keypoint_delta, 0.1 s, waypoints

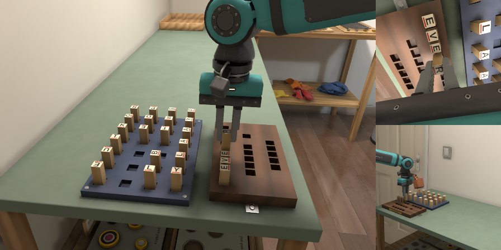R 79 299 500, 0 100 0, -99 0 12, 17. Camera 371, 0 49 87, 100 -1 0

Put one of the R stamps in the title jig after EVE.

R500531500484500503517500499
